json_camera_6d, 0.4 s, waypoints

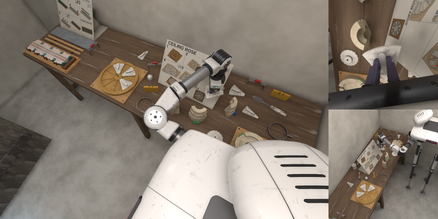R 251 -105 882, 7 45 89, 10 -89 45, 15. Base. Camera 965, -7 -45 -89
{"arm": {"position": [0.251, -0.105, 0.882], "rotation": [-0.992, -0.057, 0.112, 0.101, -0.889, 0.447], "gripper": 0.015}, "base": [0.000, 0.000, 0.000]}

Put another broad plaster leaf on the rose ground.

{"arm": {"position": [0.096, -0.111, 0.908], "rotation": [-0.930, 0.351, -0.109, -0.361, -0.817, 0.449], "gripper": 0.000}, "base": [0.000, 0.000, 0.000]}
